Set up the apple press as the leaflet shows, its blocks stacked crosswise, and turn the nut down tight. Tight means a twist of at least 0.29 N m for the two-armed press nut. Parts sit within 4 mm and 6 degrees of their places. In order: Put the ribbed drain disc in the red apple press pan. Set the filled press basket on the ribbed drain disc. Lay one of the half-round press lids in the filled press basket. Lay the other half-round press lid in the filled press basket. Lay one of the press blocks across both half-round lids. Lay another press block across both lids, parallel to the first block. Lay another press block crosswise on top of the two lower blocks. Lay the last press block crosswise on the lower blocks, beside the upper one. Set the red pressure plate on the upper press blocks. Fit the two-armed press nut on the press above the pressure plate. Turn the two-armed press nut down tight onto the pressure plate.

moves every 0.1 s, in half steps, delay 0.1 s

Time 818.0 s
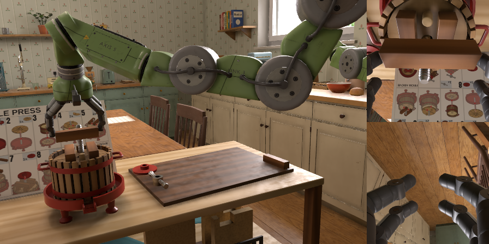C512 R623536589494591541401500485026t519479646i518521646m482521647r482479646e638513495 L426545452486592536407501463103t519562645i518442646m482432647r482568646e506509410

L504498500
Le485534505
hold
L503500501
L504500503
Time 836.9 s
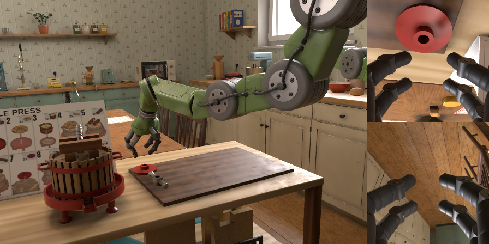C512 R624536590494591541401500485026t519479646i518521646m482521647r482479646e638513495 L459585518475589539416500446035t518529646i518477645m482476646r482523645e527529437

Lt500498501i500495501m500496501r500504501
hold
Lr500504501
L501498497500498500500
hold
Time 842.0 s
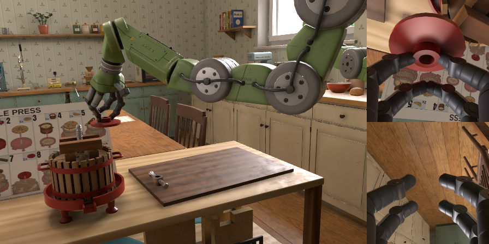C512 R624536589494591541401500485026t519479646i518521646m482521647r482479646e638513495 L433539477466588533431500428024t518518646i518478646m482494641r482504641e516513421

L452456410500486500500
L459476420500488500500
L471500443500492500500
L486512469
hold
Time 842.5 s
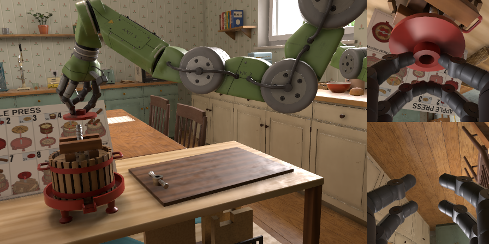C512 R623536589494591541401500485026t519479646i518521646m482521647r482479646e638513495 L422534459463588530438501422024t518518646i518478646m482494641r482504641e512510415

hold
L504496500
hold
hold
hold
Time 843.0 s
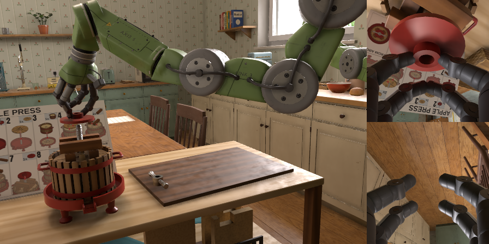C512 R623536589494591541401500485026t519479646i518521646m482521647r482479646e638513495 L422534458463588530438500421024t518518646i518478646m482494641r482504641e512511415

hold
L504494500
hold
hold
hold
L501506497498500496500
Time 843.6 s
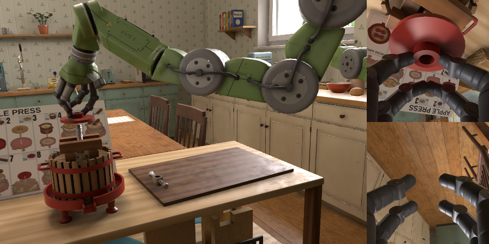C512 R623536589494591541401500485026t519479646i518521646m482521647r482479646e638513495 L422534458463588530438500421024t518518646i518478646m482494641r482504641e512511415

L501516497495500494500
L501520497
L502518499
L504520498
L504522498
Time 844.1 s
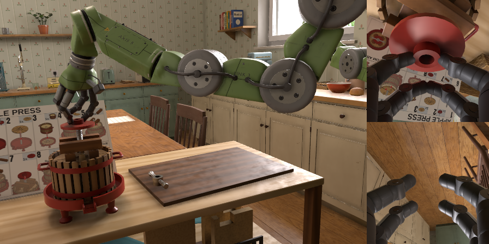C512 R623536589494591541401500485026t519479646i518521646m482521647r482479646e638513495 L422540458465590527438500421024t518518646i518478646m482494641r482504641e511512415

L504526498
L504530498
L503524496
L504516498
L504506498
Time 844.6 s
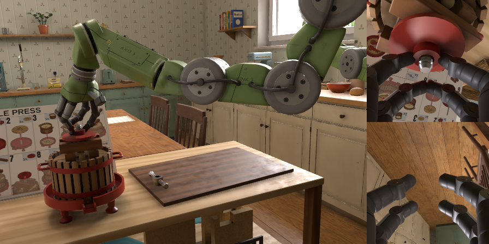C512 R623536589494591541401500485026t519479646i518521646m482521647r482479646e638513495 L422547458465590527438500421024t518518646i518478646m482494641r482504641e512516415

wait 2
L502498499t500485494i500523491m500512494r500488494
Lt500501500i500501500m500501500r500499500
Li500499500m500499500r500501500
Lt500501500i500499500m500499500r500501500
Lt500501500i500499500m500499500r500501500
Lt500502500i500498500m500498500r500502500
Lt500507499i500493499m500488502r500513502
Lt500506500i500494500m500485504r500516504
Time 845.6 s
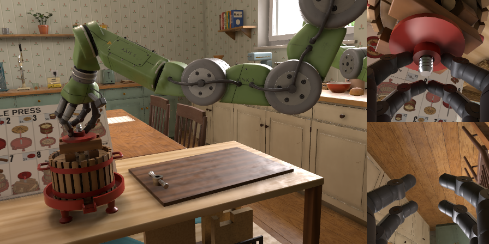C512 R624536589494591541401500485026t519479646i518521646m482521647r482479646e638513495 L422547458465590527438500421032t518523647i518475647m482491642r482508642e512516415

Lt500503500i500497500m500486504r500515504
Li500501500m500491502r500510502
L503490496i500503500m500495501
L506472495
L518458495499502498500r500502500
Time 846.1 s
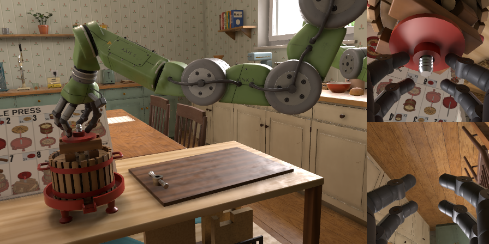C512 R624536589494591541401500485026t519479646i518521646m482521647r482479646e638513495 L422546458465590527438500421039t518527647i518472647m482475646r482525646e512515415

L536454504496504497500m500499500
L556472518490508494500
L577502537484512490500
L588536549482516487500
L589554551481518485500
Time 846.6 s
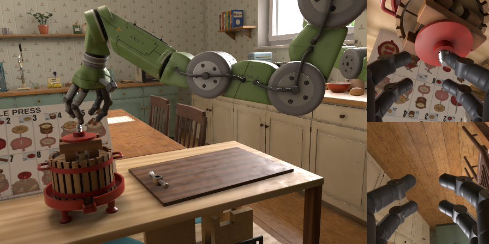C512 R624536589494591541401500485026t519479646i518521646m482521647r482479646e638513495 L435541463471593522433497426038t518527647i518473647m482474646r482527646e518513419

L583566548483518484500
L579574545484516486500
L573580542484516486500
L571582538486518485500
L568584537488518486500
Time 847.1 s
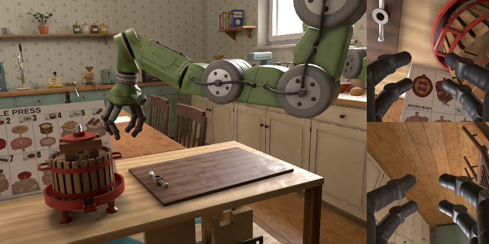C512 R624536589494591541401500485026t519479646i518521646m482521647r482479646e638513495 L457562476487599510421496439038t518527647i518473647m482473646r482527646e526518424

L566588538488516486500
L561588536489514488500
L556588530489514488500
L546584524493512490500
L530564514496506493500
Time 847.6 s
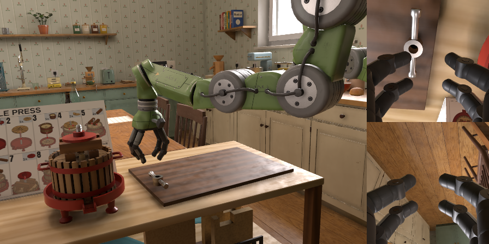C512 R624536589494591541401500485026t519479646i518521646m482521647r482479646e638513495 L472583483498600501414499449038t518527647i518473647m482473646r482527646e529525430

L514538506498502496500
L506516499
L501502497
hold
hold
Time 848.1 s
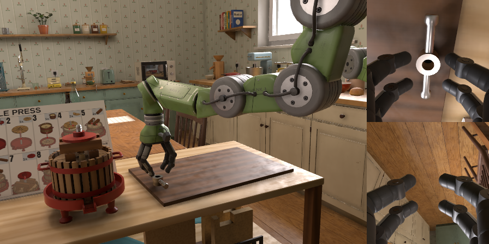C512 R624536589494591541401500485026t519479646i518521646m482521647r482479646e638513495 L475590485500600500413500450038t518527647i518473647m482473646r482527646e530526431

hold
hold
L499498498
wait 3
L502514499501504502500t500498500i500503500m500502500r500498500
L502530499501508502500t500492498i500512497m500511497r500489498
L502538499t500498500i500503500m500503500r500498500
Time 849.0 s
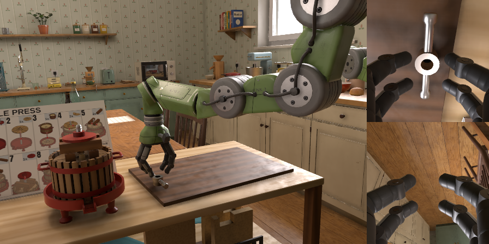C512 R624536589494591541401500485026t519479646i518521646m482521647r482479646e638513495 L474593485500600500412500453032t518524646i518476646m482476646r482524646e530528431

L499532498i500499501m500499501r500501501
L501518497t500503501
L501506497
hold
hold
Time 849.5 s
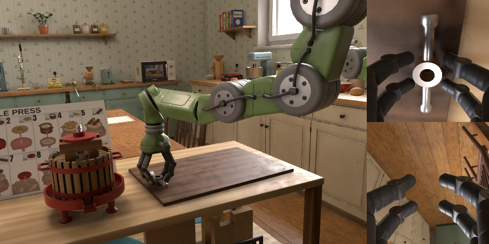C512 R624536589494591541401500485026t519479646i518521646m482521647r482479646e638513495 L474597485500600500412500453033t518525646i518476647m482476647r482525647e530529431

Lt500497500i500504500m500503500r500497500
Lt500495500i500506500m500505500r500495500
Lm500505500r500495500
Lt500495500i500506500m500505500r500495500
Lt500495500i500506500m500505500r500495500
Lt500495500i500506500m500505500r500495500
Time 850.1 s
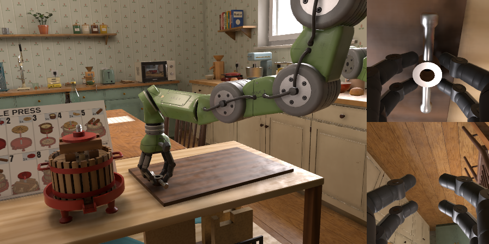C512 R624536589494591541401500485026t519479646i518521646m482521647r482479646e638513495 L474597485500600500412500453020t518518646i518482647m482481647r482519647e530529431

Lt500495500i500502499m500505500r500495500
Lt501500500m500505500r500495500
Lt500501500i500500499m500505500r500495500
Lt500499499i500502499m500502499r500499499
Lt500487495i500517493m500516492r500484492
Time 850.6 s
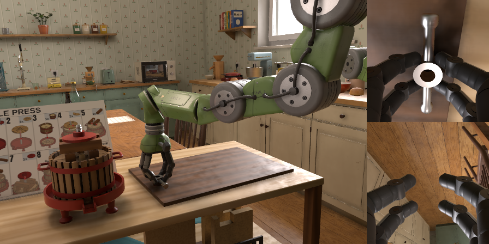C512 R624536589494591541401500485026t519479646i518521646m482521647r482479646e638513495 L474597485500600500412500453015t519516647i518484647m482487647r482514647e530529431

Lt500479491i500529486m500528485r500473485
L501494497t500479490i500529485m500528484r500471484
L501478497t499481491m500527485r500473485
L498458496500498500500
L490438494500486500500
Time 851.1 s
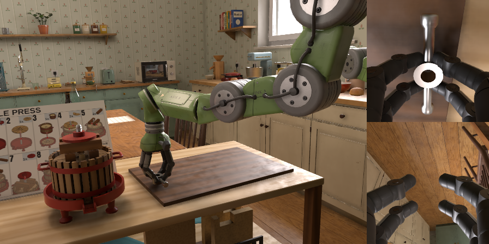C512 R624536590494591541401500485026t519479646i518521646m482521647r482479646e638513495 L474594485499600500412500453008t520512646i518488646m482489646r482512645e530528431

L483428488500474500500t499481490i500529484m500528484r500471484
L477430485500466500500t499478488i500532481m500532481r500468481
L475438481500462500500t498476486i500535478m500535478r500464478
L475444481500460500500t498475485i500537476m500536476r500463476
L475448481500460500500
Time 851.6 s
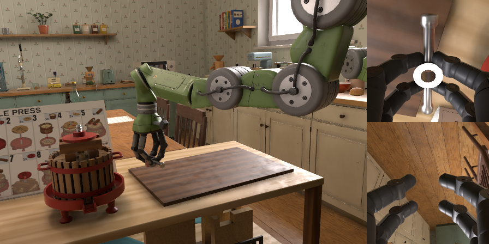C512 R624536589494591541401500485026t519479646i518521646m482521647r482479646e638513495 L468578482499600500429500430007t520511645i518488645m482489645r482511645e527520430

L473450482500460500500
L473450482500460500500
L475450481500462500500
L475452481500462500500
L472452481500460500500
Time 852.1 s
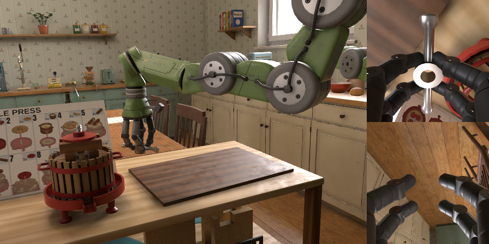C512 R624536589494591541401500485026t519479646i518521646m482521647r482479646e638513495 L461566477499600500458500409007t520511645i518488645m482489645r482511645e522511429

L473452482500460500500
L472452481500462500500
L472452481500462500500
L472452481500460500500i501537476m501536477r501464477
L469454480500460500500
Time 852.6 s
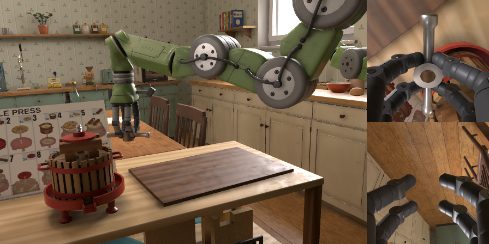C512 R624536589494591541401500485026t519479646i518521646m482521647r482479646e638513495 L454554473500600500492500400007t520511645i518488645m482489645r482511645e517501429

L469456478500462500500
L466456477500462500500
L464458478500460500500
L464460478501460502500
L462462474501462502500
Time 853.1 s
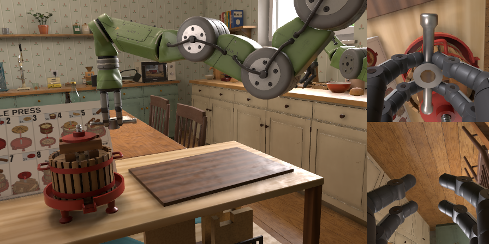C512 R624536589494591541401500485026t519479646i518521646m482521647r482479646e638513495 L444544468500600500527500404007t520511645i518488645m482489646r482511645e510492428

L462464474501462502500
L461466473500460500500
L462470474500460500500
L460476473501462502500i501537475m501536477r501464477
L460480473501462502500
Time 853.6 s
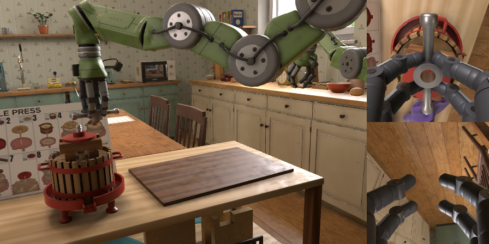C512 R623536589494591541401500485026t519479646i518521646m482521647r482479646e638513495 L434537462500600500558500419007t520511645i518488645m482489646r482511645e502485427

L461484473501462502500
L464488473500464500500
L472498481498472501500
L482504487499482503500
L495506494501492502500i501538475m501535477r501464477
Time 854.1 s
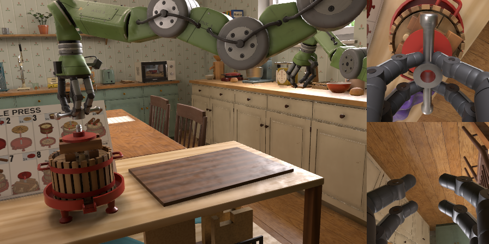C512 R623536589494591541401500485026t519479646i518521646m482521647r482479646e638513495 L425536456500600499578500437007t520511645i518488645m482489646r482511645e496480426

Li501538475m501535477r501464477
Li501538475m501535477r501464477
Li501538475m501535477r501464477
Li501538475m501535477r501464477
Li501538475m501535477r501464477
L506496499i501538474m501535477r501464477
Li501538474m501535477r501464477
Li501538474m502535477r502464477
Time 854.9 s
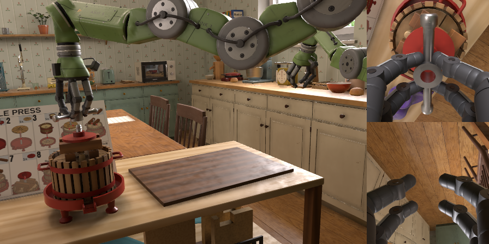C512 R623536589494591541401500485026t519479646i518521646m482521647r482479646e638513495 L425537456500600500578500438007t520511645i518488645m482489645r482511645e496481425

Li501538474m502535477r502464477
Li502538474m502535477r502464477
Li502538474m502535477r502464477
L504502500500498500500i502538475m502535478r502464478
L504510500502494499500i502538474m502535477r502464478
L506516499502494499500i502538474m502535477r502465478
L505516497i502538474m502535477r502465478
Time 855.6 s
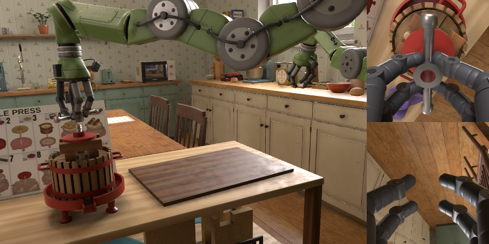C512 R623536589494591541401500485026t519479646i518521646m482521647r482479646e638513495 L425539457500600500580500440007t520511645i518488645m482489645r482511645e496482425

L504510498i502538474m502535477r502465478
Li502538474m502535477r502465478
Li502538474m502535477r502465478
Li502538474m502535477r502465478
Li502538474m502535477r502465478
L504498498500512500500i502538474m502535478r502465478
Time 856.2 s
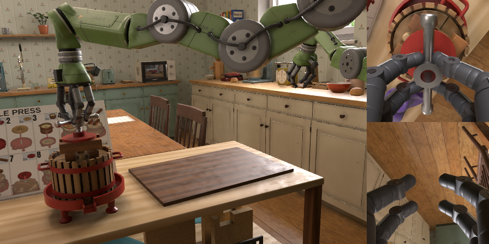C512 R623536589494591541401500485026t519479646i518521646m482521647r482479646e638513495 L425541456500600500580500440007t520511645i518488645m482489645r482511645e496483425

L504498498500534500500i502538474m502535478r502465478
L504498498500562500500t497476486i502538474m502535478r502465478
L504498498502586499500i502538474m502535478r502465478
L504498498502598499500i502538474m502535478r502465478
L504498498500602500500i502538474m502535478r502465478
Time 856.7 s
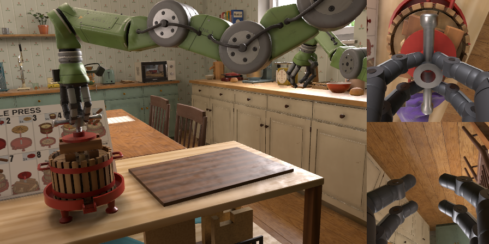C512 R623536589494591541401500485026t519479646i518521646m482521647r482479646e638513495 L425541457500600501544500410007t519511645i518488645m482489645r482511645e496487425

L504498498500602500500i502538474m502535478r502465478
L504498498500602500500i502538474m502535478r502465478
L504498498500602500500i502538474m502535478r502465478
L504498498500602500500i502538474m502535478r502465478
L504498498500602500500i502538474m502535478r502465478
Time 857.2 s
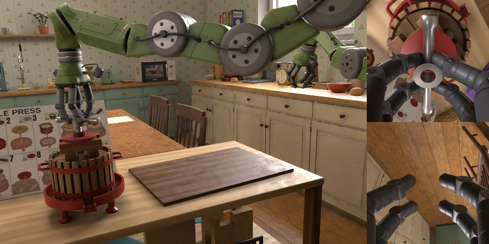C512 R624536589494591541401500485026t519479646i518521646m482521647r482479646e638513495 L425541457500600500457500410006t519511645i518488645m482489646r482511645e495492426

L504498498500602500500i502538474m502535478r502465478
L504498498500602500500i502538474m502535478r502465478
L504498498500604500500i502538474m502535478r502465478
L504498498500604500500i502538474m502535478r502465478
L503498496500602500500i502538473m502535477r502465478
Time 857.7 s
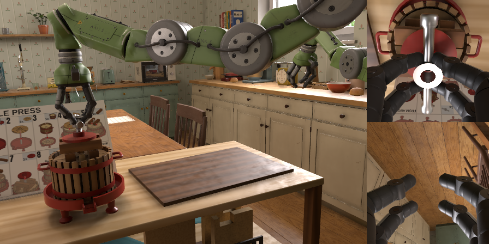C512 R624536589494591541401500485026t519479646i518521646m482521647r482479646e638513495 L425541457500600500402501479006t519511645i518488645m482489646r482511645e494496426

L503498496500602500500i502538473m502535477r502465478
L503498496501602502500i502538473m502535478r502465478
L503496496501594502500i502538474m502535478r502465478
L503496496500578500500i502538474m502535478r502465478
L504496498500554500500i502538474m503535478r503465478
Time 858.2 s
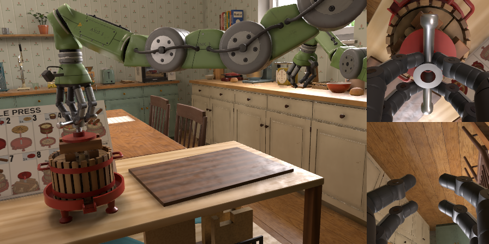C512 R624536589494591541401500485026t519479646i518521646m482521647r482479646e638513495 L425541457500600500420500561006t519511645i518488645m482489646r482511645e493499426

Li502538473m503535478r503465478
Li502538474m503535478r503465479
Li502538473m503535478r503465478
Li502538473m503535478r503465478
Lt499487494i501521489m502519491r502481491
Lt500499500i500501500m500501500r500499500
Lt500501500i500499500m500499500r500501500
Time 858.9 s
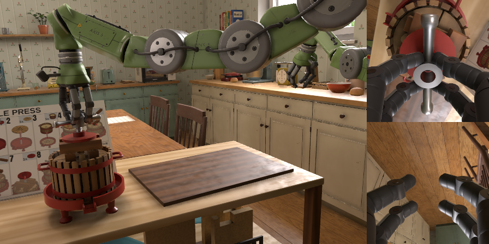C512 R623536589494591541401500485026t519479646i518521646m482521647r482479646e638513495 L425541457500600500431500573008t520512646i518487646m482488646r482512646e493499426

L503496496t500501500i500499500m500499500r500501500
L503496496500502500500t499501499i500499499m500499499r500501499
Lt499502499i500498499m500498499r500502499
L504490498t499510500i500491500m500490500r500509500
L504478498t499518501i500484501m500482500r500517500
L504466498501496502500t500520501i500482501m500479500r500521500
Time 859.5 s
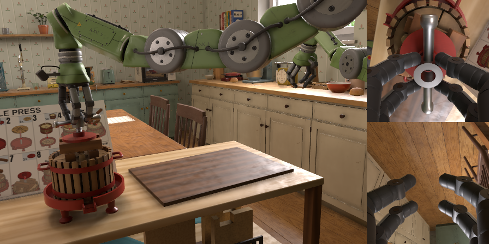C512 R623536589494591541401500485026t519479646i518521646m482521647r482479646e638513495 L425540456500600500432500573023t519520646i518481646m482481646r482519646e493498426

L502464495502492504500t500518500i500481500m500481500r500519500
L502470490503484505500t500517500i500482500m500483500r500518500
L500478487505474509500t500517500i500481500m500483500r500517500
L500486482505466511500t500517500i500481500m500482500r500518500e513512486
L498492479508464512500t500515500i500481500m500482500r500518500
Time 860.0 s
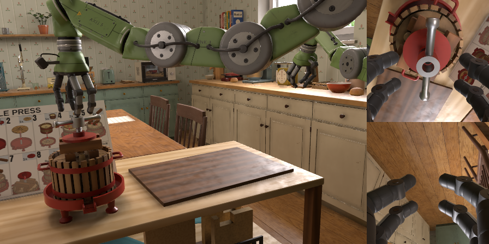C512 R624536589494591541401500485026t519479646i518521646m482521647r482479646e638513495 L425533455495600502423495563081t519549646i518452647m482453647r482548646e495497424

L498494479508462512500t500512500i500486500m500486500r500514500
L499498480510462511500
L496496484510464511500
L497498481512464510500
L497496481512464510500t500501500
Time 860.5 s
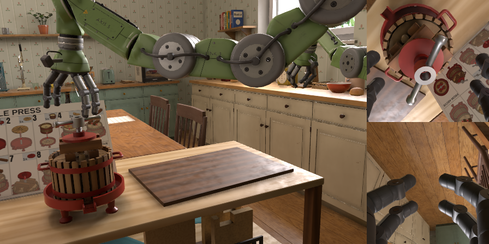C512 R624536589494591541401500485026t519479646i518521646m482521647r482479646e638513495 L423532450484598507408482534112t519564647i518436647m482436647r482564647e499504420

L497498481512464510500
L497498481513464509500
L497498481514464506500
L497496481514464506500
L497498481515466508500
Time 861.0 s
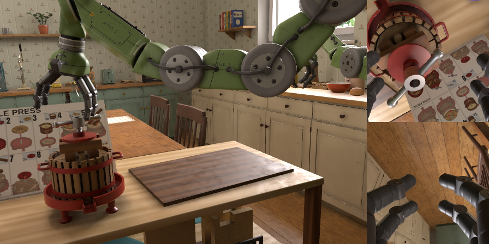C512 R624536589494591541401500485026t519479646i518521646m482521647r482479646e638513495 L421531445472595512404473496113t519565646i518436647m482436647r482564647e502510416

L497500481517466507500
L497498481517466507500
L496496479517466507500
L497498481519466506500
L495498482521466505500
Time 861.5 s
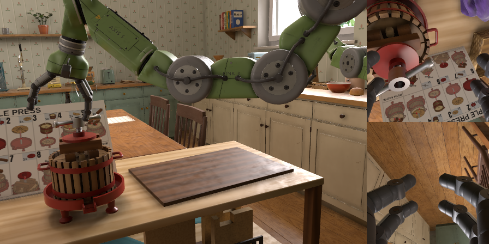C512 R624536589494591541401500485026t519479646i518521646m482521647r482479646e638513495 L420531441463592516411470467113t519565646i518436647m482436647r482564647e506516412

L495500482521466505500
L497500481521466505500
L497498481521468505500
L497498481523470506500
L497500481523468506500
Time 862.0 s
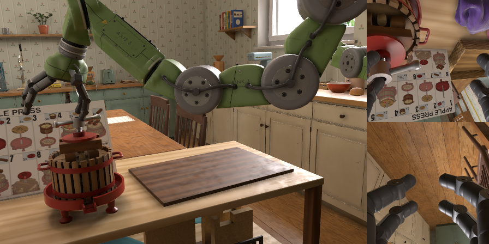C512 R624536589494591541401500485026t519479646i518521646m482521647r482479646e638513495 L418531437454586520426475437113t519565646i518436647m482436647r482564647e509521408

L497500481522468504500
L497500481524470503500
L497502481525470505500
L497506481527472504500
L496508484525474505500
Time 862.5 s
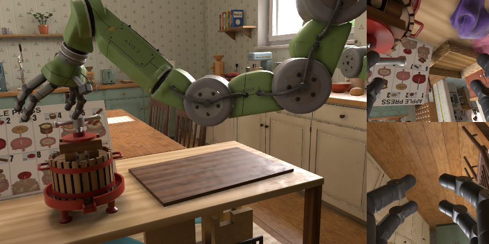C512 R623536589494591541401500485026t519479646i518521646m482521647r482479646e638513495 L416532433444579524448489415113t519565646i518436647m482436647r482564647e514527405

L497516486521478503500
L499524489514486502500
L500534496507494501500
L501530497
L502516499
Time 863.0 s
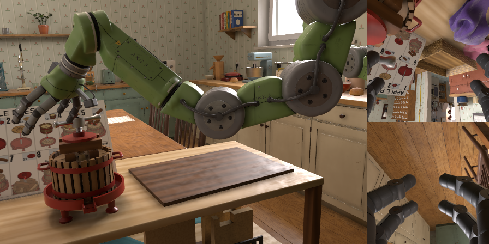C512 R624536589494591541401500485026t519479646i518521646m482521647r482479646e638513495 L415538431440575527460500408113t519565646i518436647m482436647r482564647e518532403

hold
hold
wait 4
L500498500
hold
hold
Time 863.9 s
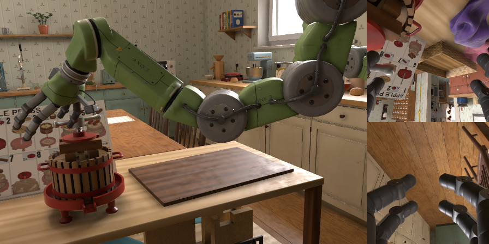C512 R624536589494591541401500485026t519479646i518521646m482521647r482479646e638513495 L415539431439575527460500408113t519565646i518436647m482436647r482564647e518532403

hold
L486498503501500502500
L468498512
L453500531501500502500
L453500549
